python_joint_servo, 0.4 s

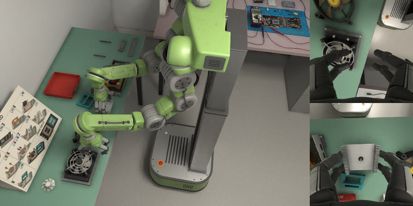R joints -36 16 25 63 132 131 78, 481 89 48, 0 0 -100, 0 100 0, 80, tips 19 -49 147, 18 46 147, -18 46 147, -18 -49 146. L joints 30 -12 54 75 107 163 88, 422 392 116, 0 0 -100, -98 -18 0, 55, tips 18 36 138, 18 -35 137, -18 -36 137, -18 36 137. Torso joints 737. Base. Camera 43 892 1295, 11 -57 -82, -98 -18 0
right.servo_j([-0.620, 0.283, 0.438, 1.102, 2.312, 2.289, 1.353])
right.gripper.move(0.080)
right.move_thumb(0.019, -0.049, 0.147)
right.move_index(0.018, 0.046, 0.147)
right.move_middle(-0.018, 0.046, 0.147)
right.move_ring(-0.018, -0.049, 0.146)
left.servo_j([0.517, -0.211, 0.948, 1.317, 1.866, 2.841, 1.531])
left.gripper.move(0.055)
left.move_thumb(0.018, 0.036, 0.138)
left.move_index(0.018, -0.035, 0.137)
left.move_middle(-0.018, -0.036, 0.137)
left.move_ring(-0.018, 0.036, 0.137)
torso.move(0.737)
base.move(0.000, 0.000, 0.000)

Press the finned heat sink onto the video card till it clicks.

right.servo_j([-0.538, 0.132, 0.700, 1.143, 2.089, 2.594, 1.047])
right.gripper.move(0.065)
right.move_thumb(0.019, -0.025, 0.144)
right.move_index(0.018, 0.005, 0.137)
right.move_middle(-0.018, 0.005, 0.137)
right.move_ring(-0.018, -0.003, 0.136)
left.servo_j([0.516, -0.213, 0.950, 1.318, 1.864, 2.842, 1.531])
left.gripper.move(0.038)
left.move_thumb(0.018, 0.026, 0.131)
left.move_index(0.018, -0.027, 0.131)
left.move_middle(-0.018, -0.026, 0.131)
left.move_ring(-0.018, 0.026, 0.131)
